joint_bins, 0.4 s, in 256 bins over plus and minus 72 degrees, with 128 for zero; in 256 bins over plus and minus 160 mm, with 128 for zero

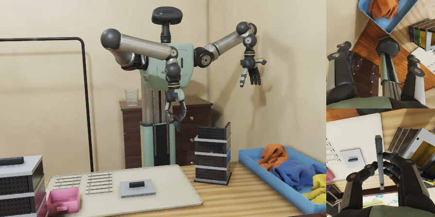R joints 111 35 -110 124 -71 8 105, 434 -128 307, 2 5 -100, 31 95 5, 6, tips 0 -13 144, 23 11 146, 0 11 146, -23 10 146. L joints 161 63 -142 129 -85 29 -106, 383 356 444, 0 0 -100, 34 -94 0, 126, tips 0 76 145, 23 -74 147, 0 -74 147, -23 -74 147. Torso joints 839. Base. Camera 1735 -776 607, -90 40 -17, 41 91 -3

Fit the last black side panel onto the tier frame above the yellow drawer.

131 108 130 116 131 132 167 0 128 128 128 128 128 128 128 128 128 128 128 128 128 128 128 128 128 128 128 255 128 128 128 128 128 128 128 128 128 128 128 128 128 128 128 128
